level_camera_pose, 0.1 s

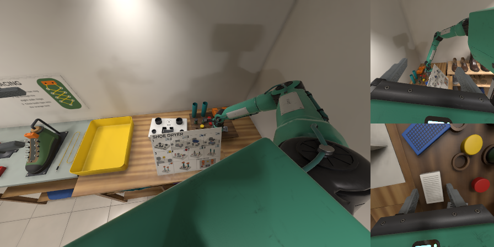R 227 819 539, -6 100 0, -12 0 99, 64. L -352 192 166, 93 11 36, 30 37 -88, 110. Base. Head -27 52. Camera 856, 0 79 61, 100 0 0
R557705385494600500488500599064 L412548291593511536530537412110 B500500500 E500500

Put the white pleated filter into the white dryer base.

R557708385494600500489499599064 L412548292
